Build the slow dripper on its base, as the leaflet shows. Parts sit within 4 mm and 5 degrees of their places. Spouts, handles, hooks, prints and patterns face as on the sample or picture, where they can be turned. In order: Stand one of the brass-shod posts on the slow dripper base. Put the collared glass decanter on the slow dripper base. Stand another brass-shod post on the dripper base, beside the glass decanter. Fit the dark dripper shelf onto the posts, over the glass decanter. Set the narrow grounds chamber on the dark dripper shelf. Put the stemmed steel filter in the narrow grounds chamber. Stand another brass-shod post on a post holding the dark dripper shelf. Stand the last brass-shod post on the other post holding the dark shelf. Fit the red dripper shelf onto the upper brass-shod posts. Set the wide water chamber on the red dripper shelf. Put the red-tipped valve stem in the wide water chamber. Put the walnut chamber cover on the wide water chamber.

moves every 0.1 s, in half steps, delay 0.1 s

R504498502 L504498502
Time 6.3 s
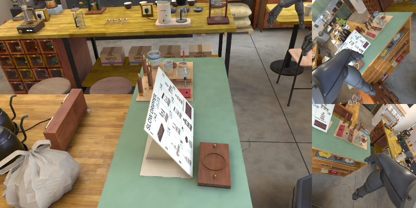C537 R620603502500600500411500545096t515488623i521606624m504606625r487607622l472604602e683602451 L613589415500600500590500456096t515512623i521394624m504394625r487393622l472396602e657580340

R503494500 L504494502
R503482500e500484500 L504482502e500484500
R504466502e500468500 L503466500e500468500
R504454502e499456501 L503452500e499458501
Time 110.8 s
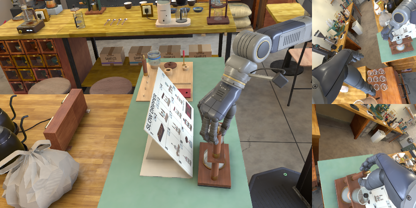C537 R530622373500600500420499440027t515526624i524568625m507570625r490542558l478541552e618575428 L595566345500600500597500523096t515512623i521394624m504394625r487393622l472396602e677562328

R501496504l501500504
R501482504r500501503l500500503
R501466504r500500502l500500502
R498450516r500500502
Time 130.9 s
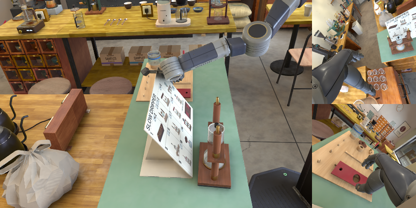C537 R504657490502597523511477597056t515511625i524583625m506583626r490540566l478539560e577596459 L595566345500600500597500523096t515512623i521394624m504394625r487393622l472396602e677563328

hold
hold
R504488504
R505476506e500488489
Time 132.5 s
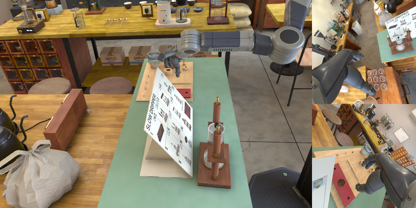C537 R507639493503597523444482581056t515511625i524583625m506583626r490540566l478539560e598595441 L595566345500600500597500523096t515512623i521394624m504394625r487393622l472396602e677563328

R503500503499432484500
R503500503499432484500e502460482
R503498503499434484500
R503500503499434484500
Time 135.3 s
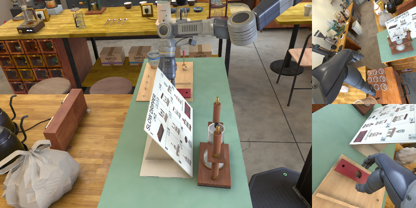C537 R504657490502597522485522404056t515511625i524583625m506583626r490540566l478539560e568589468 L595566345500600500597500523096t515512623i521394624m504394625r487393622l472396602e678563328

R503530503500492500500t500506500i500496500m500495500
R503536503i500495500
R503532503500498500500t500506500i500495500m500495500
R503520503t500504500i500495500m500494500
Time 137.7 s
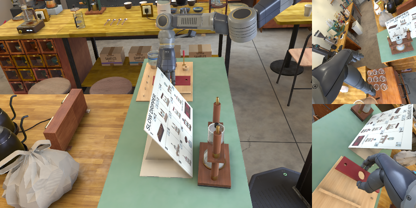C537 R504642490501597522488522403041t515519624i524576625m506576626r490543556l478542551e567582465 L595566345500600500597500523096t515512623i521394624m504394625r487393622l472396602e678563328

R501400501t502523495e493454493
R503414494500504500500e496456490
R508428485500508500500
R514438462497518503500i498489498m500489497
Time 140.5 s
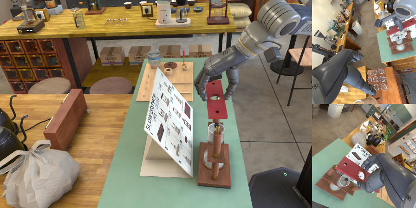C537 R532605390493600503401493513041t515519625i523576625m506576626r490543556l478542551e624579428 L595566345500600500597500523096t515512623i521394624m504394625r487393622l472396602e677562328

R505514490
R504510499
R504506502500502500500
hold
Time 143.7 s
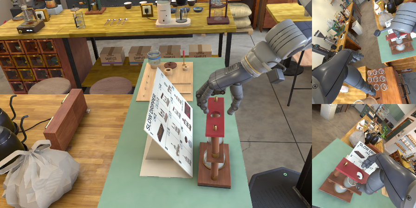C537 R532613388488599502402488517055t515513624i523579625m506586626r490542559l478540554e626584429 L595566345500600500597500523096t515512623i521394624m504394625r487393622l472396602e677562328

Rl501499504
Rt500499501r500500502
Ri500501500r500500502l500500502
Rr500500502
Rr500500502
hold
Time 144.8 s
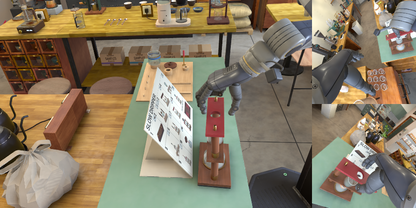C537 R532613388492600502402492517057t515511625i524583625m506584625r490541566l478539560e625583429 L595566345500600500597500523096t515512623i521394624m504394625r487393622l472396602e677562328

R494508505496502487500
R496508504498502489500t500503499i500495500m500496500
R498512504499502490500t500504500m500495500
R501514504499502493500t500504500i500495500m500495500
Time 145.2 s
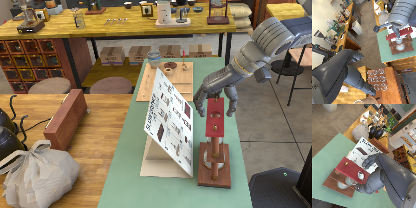C537 R531616389502600500402502519052t515513624i524579625m506580625r490541566l478539560e620580429 L595566345500600500597500523096t515512623i521394624m504394625r487393622l472396602e677562328

R501508504t500504500i500495500m501495500
Rt500504500i500495500m501495500
Rt500504500i500496500m500495500
Rt500501500i500500501m500499500
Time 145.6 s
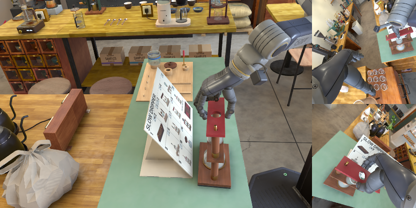C537 R531617389504600499402504520044t515516625i524575625m506575626r490541566l478539560e619580429 L595566345500600500597500523096t515512623i521394624m504394625r487393622l472396602e677562328

Rt501513498i499495499m500495498r500500499l500500499
Rt502525494i499488497m499489496r500500497l501500497
Rt502533491i499484496m499485495
Rr500500497l501501497
Rt502533490i498483496m500483495r500500497
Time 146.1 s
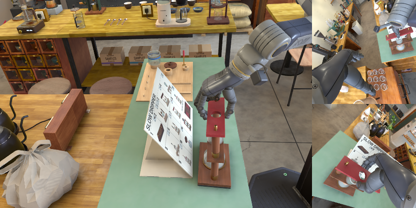C537 R531617389504600499402504520041t515518624i524574625m506575625r490541562l479539557e619580429 L595566345500600500597500523096t515512623i521394624m504394625r487393622l472396602e677562328

Rl500500498
Rr500500497l500500498
hold
Rt503532490r500501497l500501498
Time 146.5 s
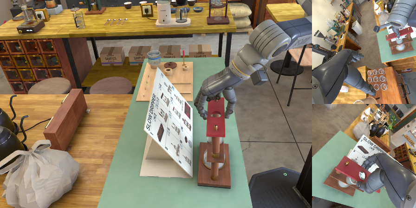C537 R531617389504600499402504520041t515519624i523574625m507575625r490541559l479540554e619580429 L595566345500600500597500523096t515512623i521394624m504394625r487393622l472396602e677562328

R503498503500500503500
R506500503
R507500502501500504500r499501498l500501498
R507500502501500507500
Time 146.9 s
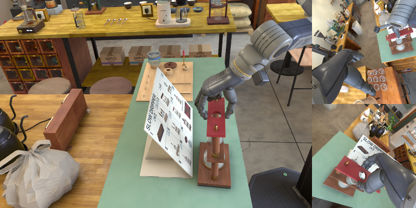C537 R531617389501600500402501520041t515519624i523575625m507575625r490542557l478541552e620581429 L595566345500600500597500523096t515512623i521394624m504394625r487393622l472396602e677562328

R507502502501500507500
R507504502501498504500
R504508502500498503500
R503510503500500503500
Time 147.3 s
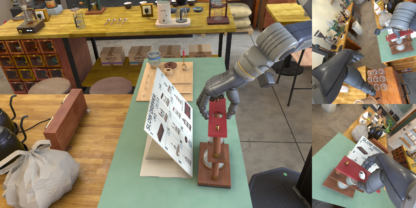C537 R532617388497600500402497519041t515519624i523574625m507575625r490542556l478541551e622583429 L595566345500600500597500523096t515512623i521394624m504394625r487393622l472396602e677562328

R503512503
hold
hold
R500508503e501494499
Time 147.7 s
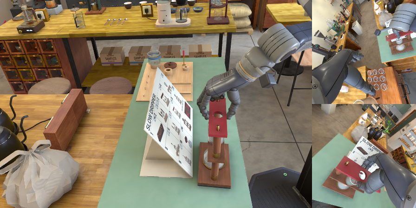C537 R532617388496600500402496519041t515519624i523574625m507575625r490542556l478541551e623583430 L595566345500600500597500523096t515512623i521394624m504394625r487393622l472396602e677562328

R500504503t503525494i499487497m499487496r500501500e500492497
R503502503t501509499i500496499m500495499e499498499
R503500503t500499500i500501500m500501500r500499500
Rt500498500i500502500m500502500r500499500
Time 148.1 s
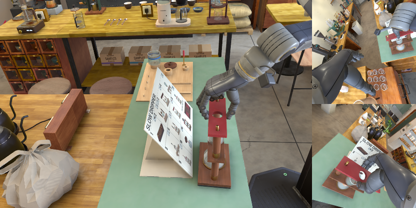C537 R532617388497600500402497519043t515517624i523575625m507575625r490542556l478541551e623582429 L595566345500600500597500523096t515512623i521394624m504394625r487393622l472396602e677562328

R503498503t500498500i500503500m500503500
Rt500497500i500504500m500504500
R503498503t500493500i500507500m500507500r500499502l500500503
Rt500494500i500505500m500505500r500499506l500499503
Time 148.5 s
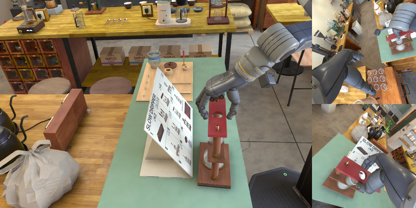C537 R532617388497600501402497519050t515514624i523579625m507580625r490542556l478541551e623582429 L595566345500600500597500523096t515512623i521394624m504394625r487393622l472396602e677562328

Rt500497500r500499505l501498506
Rl501499503
Rr500501504l500500503
R503496503l500500502
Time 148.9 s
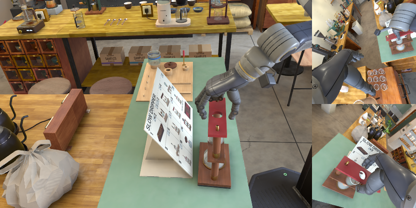C537 R532617388497600501402497519058t515510624i523583625m507583625r490540562l479540556e623582429 L595566345500600500597500523096t515512623i521394624m504394625r487393622l472396602e677562328

R503484503r500500502
R501468507r500500502l500500501
R497458520r500499501l500500501
R492454535r500499501
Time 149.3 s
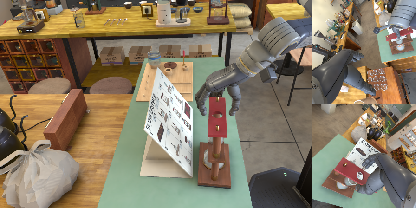C537 R532612390497600501402497519058t515510624i523583625m507583625r490541565l478540559e623580429 L595566345500600500597500523096t515512623i521394624m504394625r487393622l472396602e677562328

R485460563
R479470589500498500500l501499501e509494497
R474484604
R473492608t500497500i500504500m500504500
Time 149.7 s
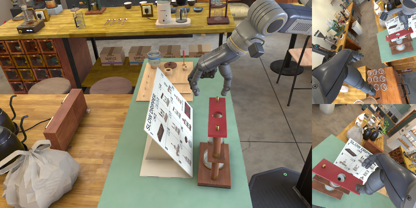C537 R528605404497600500402497518058t515510624i523583625m507583625r490540566l479539560e625579428 L595566345500600500597500523096t515512623i521394624m504394625r487393622l472396602e677562328

R471500610500498500500t500489500i500512500m500512500e487502501
R471504610
R473506608
R473508608501500499500
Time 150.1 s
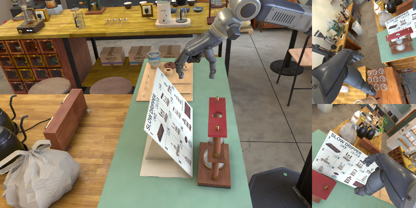C537 R521606430497600500402497517080t515499624i524595625m507595625r490540566l479539560e622580429 L595566345500600500597500523096t515512623i521394624m504394625r487393622l472396602e677562328

R471510610501498499500e460496505
R473512608e460492505
R473512608e453494509
R473514608500498500500e446498513
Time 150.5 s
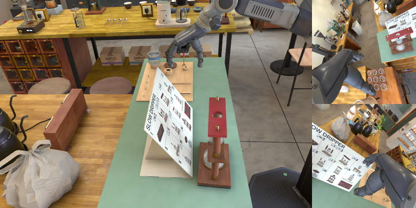C537 R514609453498600500401498516081t515499624i524595625m507595625r490540566l479539560e613579430 L595566345500600500597500523096t515512623i521394624m504394625r487393622l472396602e677563328

R473516608e437498518
R473518608e436500522
R473516608500498500500e433502528
R474518607e428500535
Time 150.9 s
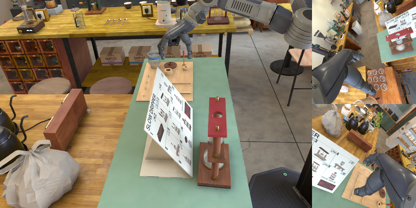C537 R508612476498600500401498515081t515499624i524595625m507595625r490540566l479539560e598579435 L595566345500600500597500523096t515512623i521394624m504394625r487393622l472396602e677563328

R474520607e427500542
R474520607e426500547
R474520607500498500500e426502556
R473520605e429502562
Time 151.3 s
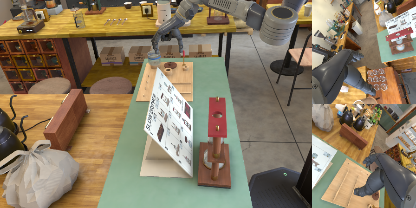C537 R502616497499600500401499514081t515499624i524595625m507595625r490540566l479539560e586579442 L595566345500600500597500523096t515512623i521394624m504394625r487393622l472396602e677563328

R471522607e431504570
R474524607500498500500e437502573
R476526605e441502580
R474526604e450504581
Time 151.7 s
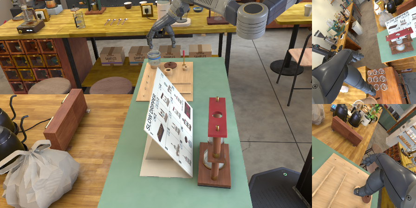C537 R495622522499600500401499513081t515499624i524595625m507595625r490540566l479539560e568579462 L595566345500600500597500523096t515512623i521394624m504394625r487393622l472396602e677563328

R474530604e455508586
R474532604e461508592
R474538601500498500500e467508597
R476542597e476510597
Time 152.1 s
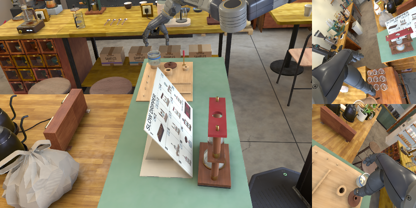C537 R489630545500600500401500512081t515499624i524595625m507595625r490540566l479539560e559580482 L595566345500600500597500523096t515512623i521394624m504394625r487393622l472396602e677563328

R479548583e486516587
R485552563e494518572
R492544535
R498530513
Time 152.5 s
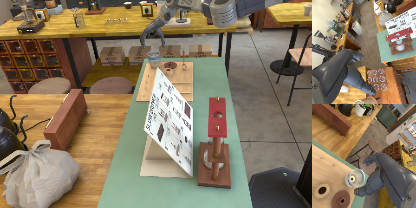C537 R485640559500600500401500512081t515499624i524595625m507595625r490540566l479539560e557584498 L595566345500600500597500523096t515512623i521394624m504394625r487393622l472396602e677563328

R501516501
R501506499
R501502499
hold
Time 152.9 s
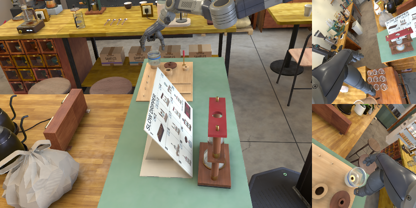C537 R485643559499600500401499512081t515499624i524595625m507595625r490540566l479539560e558585498 L595566345500600500597500523096t515512623i521394624m504394625r487393622l472396602e677563328

hold
hold
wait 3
R504500499
hold
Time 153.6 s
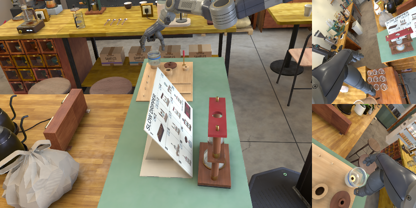C537 R485643559499600500401499512081t515499624i524595625m507595625r490540566l479539560e558585498 L595566345500600500597500523096t515512623i521394624m504394625r487393622l472396602e677563328

hold
hold
R501514501
R500530503t500505500i500494500m500496500
R503536503t500506500i500493500m500495500
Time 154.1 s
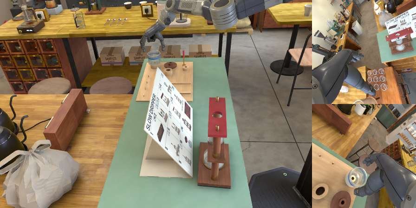C537 R485645559500600500401500512081t515499624i524595625m507595625r490540566l479539560e558587498 L595566345500600500597500523096t515512623i521394624m504394625r487393622l472396602e677563328

R501532501t500506500i500493500m500495500
R501520501t500506500i500493500m500495500
Rt500506500i500494500m500495500
R503498500t500505500i500494500m500495500
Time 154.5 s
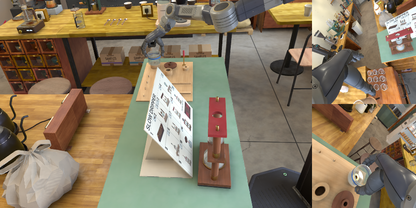C537 R485651559500600500401500512065t515507624i524585625m507588625r490540566l479539560e559589500 L595566345500600500597500523096t515512623i521394624m504394625r487393622l472396602e677563328

Rt500500501i500499500m500495500
Rm500495500
Rt500504500i500498500m500499500
Rt501514499i500494500m500497499r500501498l500501498
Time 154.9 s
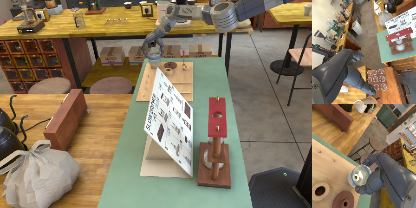C537 R485651559499600500401499512063t515506625i524584625m507584625r490540566l479539560e559589499 L595566345500600500597500523096t515512623i521394624m504394625r487393622l472396602e677563328

Rt501521498i499491500m500493499r500500497l501500497
Rt501522497i499489499m499490498r500500497l501500497
Ri499488499m499489498r500500497l501500497
Ri499487499r500500497
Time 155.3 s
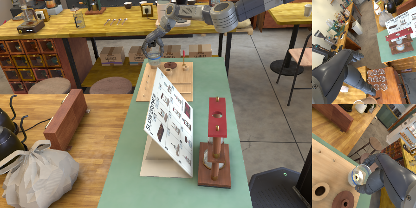C537 R485651559499600500401499512059t515510624i524583625m506584625r490540563l479539557e559589499 L595566345500600500597500523096t515512623i521394624m504394625r487393622l472396602e677563328

Rr500500497l500500498
Rt501521498i499488499r500500497l500500498
hold
R501496501r500501498l500501498
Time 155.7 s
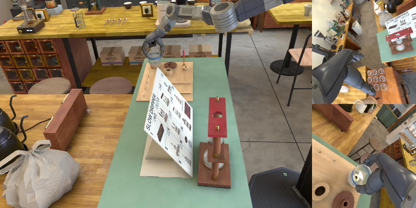C537 R485651559499600500401499512059t515509624i524583625m506584625r490540559l479539554e559589499 L595566345500600500597500523096t515512623i521394624m504394625r487393622l472396602e677563328

R501484501
R503466500
R503448497500498500500r499501499l500501499e492474491
R505438490e492468483
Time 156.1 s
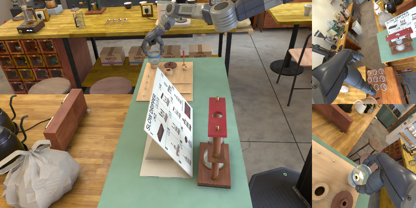C537 R485646559499600500401499512059t515509624i524583625m506584625r490541558l479540552e558586498 L594566345500600500597500523096t515512623i521394624m504394625r487393622l472396602e677563328

R511432468500498500500e495472460
R517432445500496500500m501490498r500501499l500501499e502476438
R522436424500494500500e509480422
R527442412500492500500e515480417
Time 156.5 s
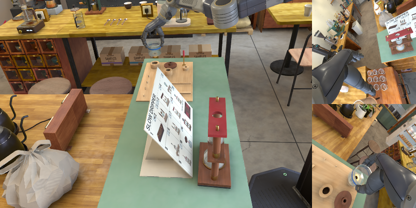C537 R487634552499600500400499510059t515509624i524583625m506584625r490542557l478542551e557582490 L595566345500600500597500523096t515512623i521394624m504394625r487393622l472396602e677563328

R530448406500492500500
R530454403499492499500
R530458403499492499500e535488420
R530460403499492499500e541486421
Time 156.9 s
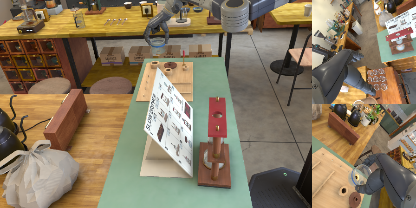C537 R493621529499600500400499503059t515509624i524583625m507584625r490542556l478542551e564578467 L595566345500600500597500523096t515512623i521394624m504394625r487393622l472396602e677563328

R530462400499492499500e545486425
R530464400499492499500e549488429
R530464400500492500500e553490434
R530466400500492500500
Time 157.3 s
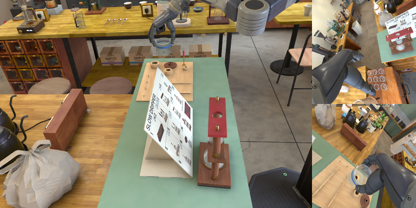C537 R499613507499600500400499498059t515509624i524583625m507584625r490542556l478542551e575575451 L595566345500600500597500523096t515512623i521394624m504394625r487393622l472396602e677563328

R528466402499492499500
R528468402499492499500e558492451
R530470400500492500500e559488455
R531470402500492500500e561490459
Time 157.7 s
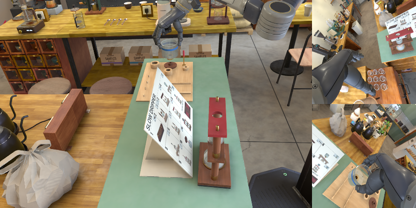C537 R506606484499600500400499492059t515509624i524583625m507584625r490542556l478542551e589574439 L595566345500600500597500523096t515512623i521394624m504394625r487393622l472396602e677563328

R530470400499492499500e560494465
R530470400499492499500e557494471
R530472400500492500500e556494475
R530472400500492500500e556496478
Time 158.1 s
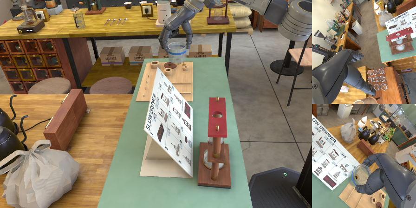C537 R512600462499600500401499486059t515509624i524583625m507584625r490542556l478542551e603573432 L595566345500600500597500523096t515512623i521394624m504394625r487393622l472396602e677563328

R530472400500492500500e550496483
R530474400500492500500e547496486
R531476399499492499500e544496489
R531476399499492499500e536492491
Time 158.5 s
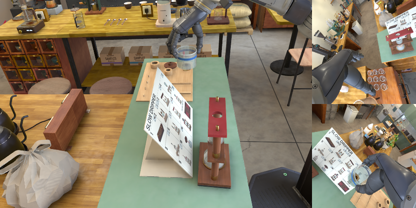C537 R518595439499600500402499480059t515509624i524583625m507584625r490542556l478542551e613572429 L595566345500600500597500523096t515512623i521394624m504394625r487393622l472396602e677563328

R530478400500492500500e534492493
R530480398499492501500e533492494
R530482398499492501500
R531486399500492500500
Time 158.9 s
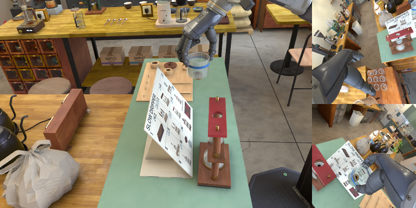C537 R524590416499600500403499474059t515509624i524583625m507584625r490542556l478542551e620570428 L595566345500600500597500523096t515512623i521394624m504394625r487393622l472396602e677563328

R530494400499492499500
R528502405497492500500e510494499
R525514424499494501500
R519524447500494500500
